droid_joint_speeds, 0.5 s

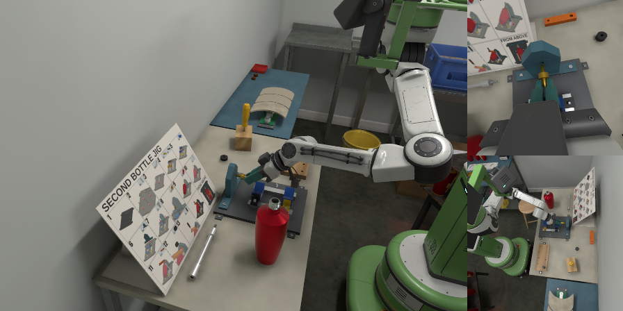R joints -107 72 116 118 -39 -36 -32, 707 220 94, 71 0 -71, 0 -100 0, 9. Torso joints 496. Base. Camera 530 1092 797, 22 -79 -57, -96 -29 4

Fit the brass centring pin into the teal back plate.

[0.11, -0.02, -0.06, -0.09, -0.03, -0.02, 0.00, 1.00, 0.000, 0.000, 0.000, 0.000]
